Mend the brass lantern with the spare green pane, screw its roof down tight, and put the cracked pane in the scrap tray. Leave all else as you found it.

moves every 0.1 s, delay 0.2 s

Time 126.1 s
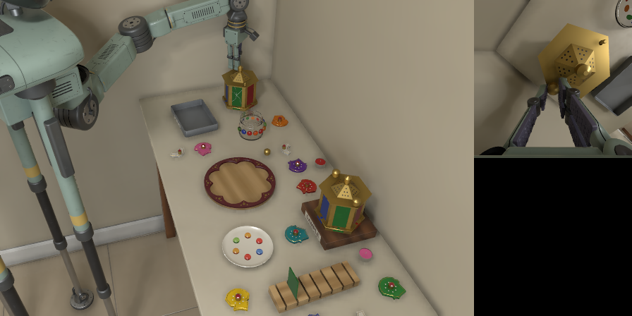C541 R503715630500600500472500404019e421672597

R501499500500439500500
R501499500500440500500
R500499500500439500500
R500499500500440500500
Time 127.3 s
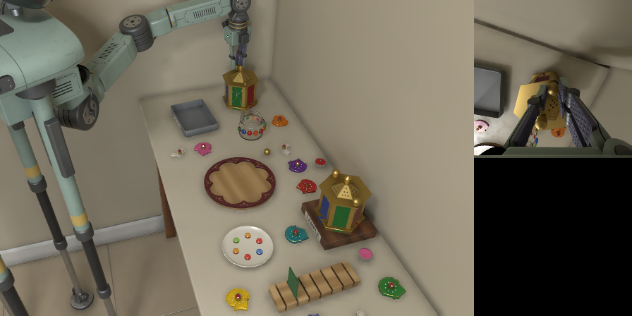C541 R504715629500600501566500575019e421671597

R498499500499465501500
R498499500500488501500
hold
hold
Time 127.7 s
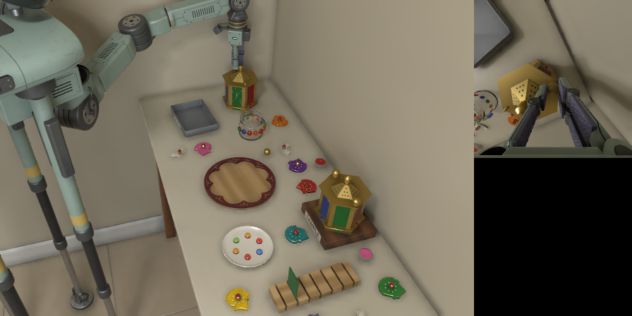C541 R504715629500600500518500598019e420670597

R498499500500500500510
R498499500500500500508
hold
hold
R501501499500505501500
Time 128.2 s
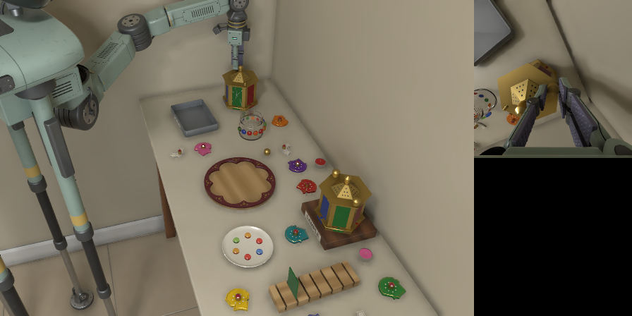C541 R503714629501600500517500598027e420670597

R501501500500525500500
R501500500500547500500
R500500501500558500500
R501500500500561500500
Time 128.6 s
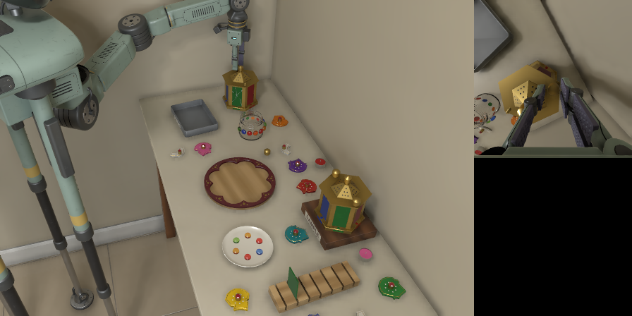C541 R503715629500600500541500591027e420670597

R500500500500560500500
R499501503500561501500
R499502503499560501500
R499501503498562501500
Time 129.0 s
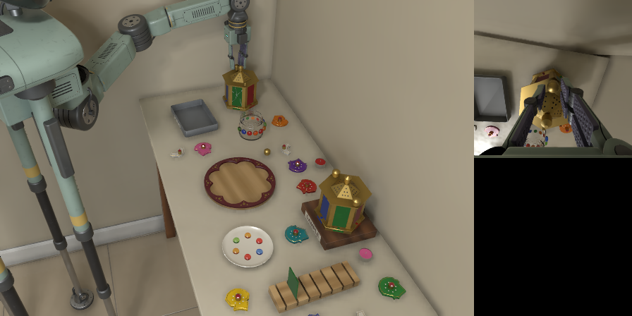C541 R504714629501600501597499525027e420671597

R500500501498561501500
R500500499499560500500
R500500499500560500500
R500500501500560500500
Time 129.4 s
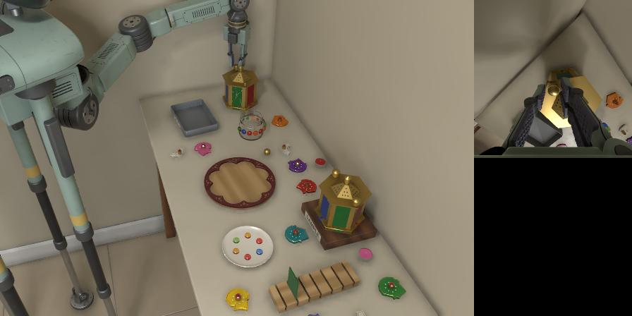C541 R504715630500600500580500440027e421671597

R500500500500560500500
R500500500500561500500
R500500500500561500500e501504500
R501500500500560500500
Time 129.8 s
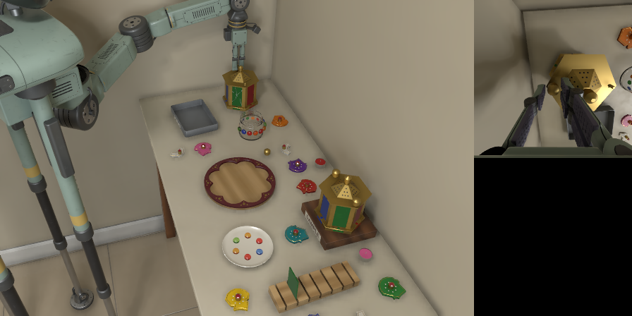C541 R504715629500600500503500400027e421672597

R501500500500561500500
R500500500500560500500
R500500500500561500500
R500500500501560500500
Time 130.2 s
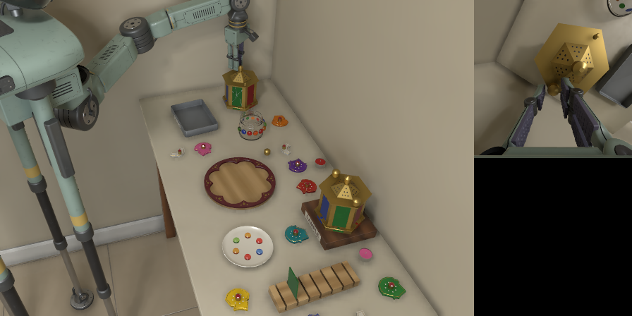C541 R504715630500600500423500436027e422673597

R500500499501561500500
R500500499500561500500
R500500500500560500500
R500501500500556500482
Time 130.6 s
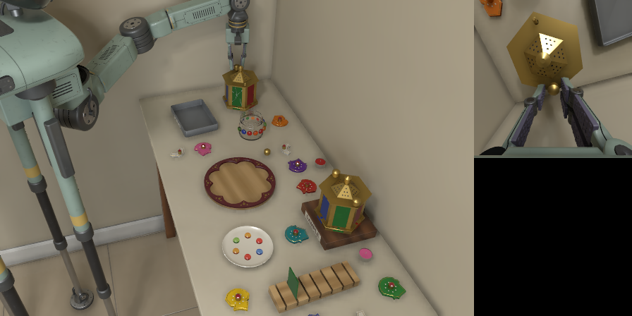C541 R504715629500600500402500520027e421673597

R499500500500535500500
R500500500500513500500
hold
R500500500
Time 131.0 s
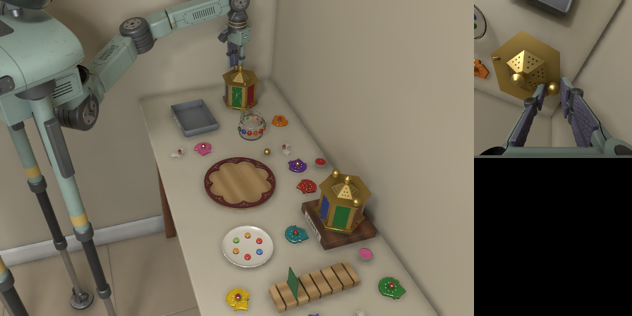C541 R504715629500600500434500575027e421673597

hold
hold
hold
hold
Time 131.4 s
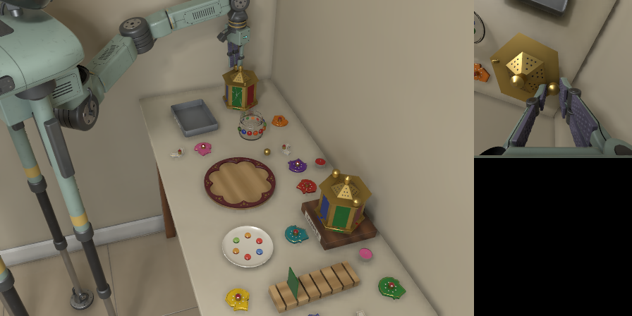C541 R504715629500600500435500576020e421673597

hold
R500500500500496500500
R500500500500475500500
R500500500500453500500
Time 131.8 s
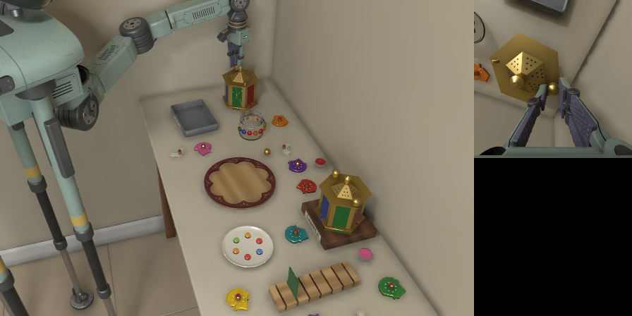C541 R504715629500600500434500575019e421673597

R500500500500442500500
R500500500499440500500e501501500
R500500500499441500500
R500500500500440500500
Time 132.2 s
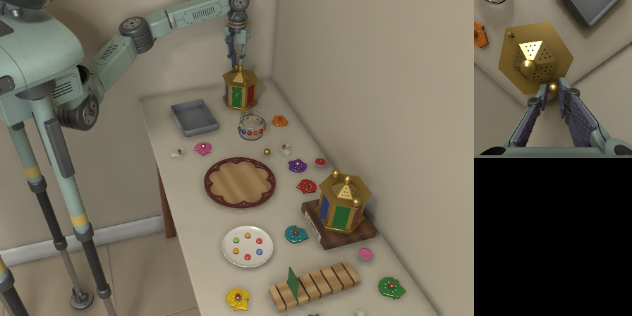C541 R504715629500600500401500516019e421673597

R500500500500439500500
R500500500499440500500
R500500500499439500500
R500500500500440500500e500501500
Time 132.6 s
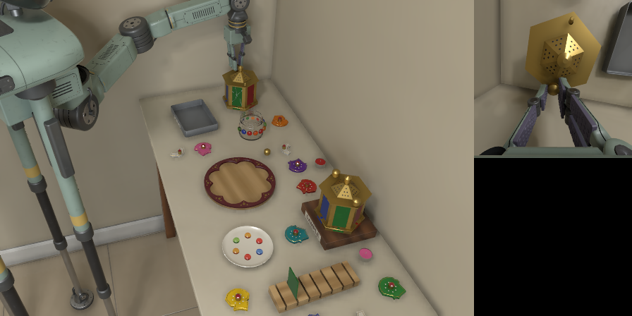C541 R504715630500600500426500432019e421672597

R500500500499439500500
R500500499499440500500
R500500499500440500500
R500500499500441500500
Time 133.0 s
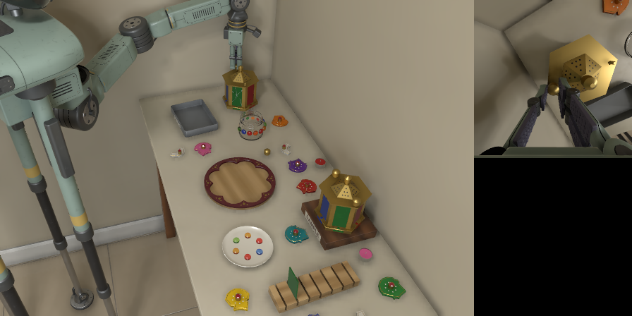C541 R504715630500600500507500400019e421672597

R500500500499440500500
R500500499499440500500
R500500499500439500500e500502501
R501500499500439500500
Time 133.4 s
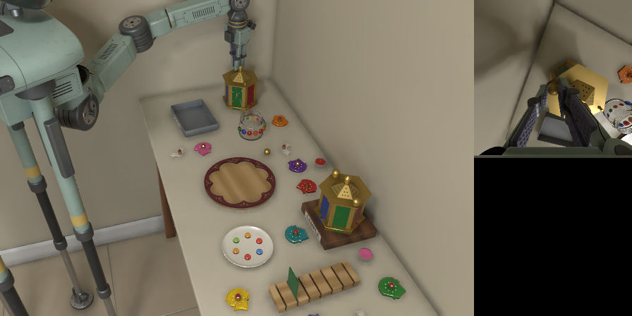C541 R504715630500600500582500443019e421671597

R501500499500439500500
R499500500499438498500
R499499500498439496500
R499499500498438496500
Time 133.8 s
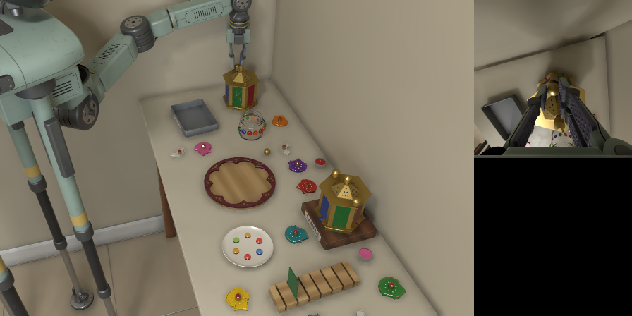C541 R504715629498600502596501528019e422671596

R499500500498438498500
R499499500500444500500
R498499500500465501500
R498499500500486500500
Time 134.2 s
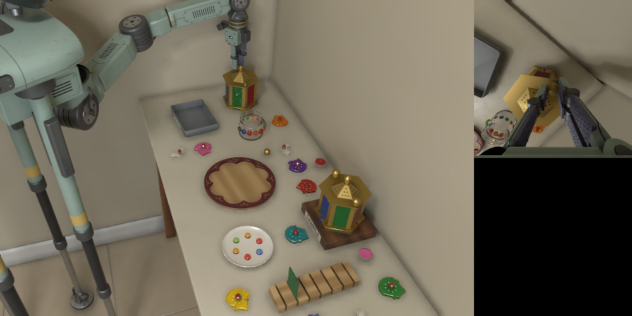C541 R504715629501600500538500592019e421670597

hold
hold
R498499500500500501510
R498499500500500501508
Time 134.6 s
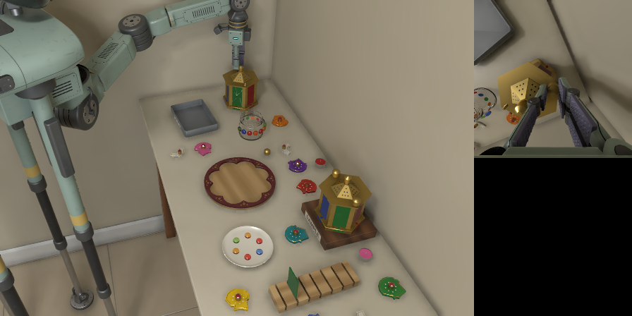C541 R504715629501600500517500599019e421670597

R499500500
hold
R500501500500505500500
R501500500500525500500
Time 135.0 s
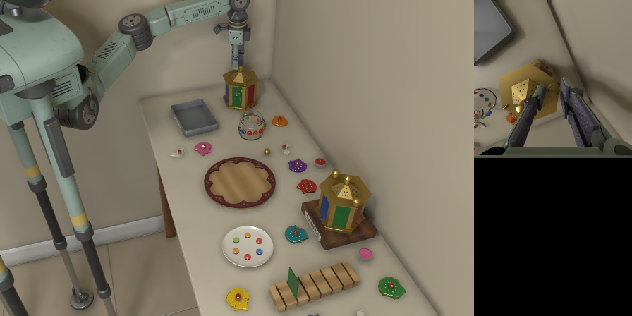C541 R504715629500600500517500599027e421670597

R501500501500546500500
R501500500500557500500
R500500500500559500500
R500500500500559500500
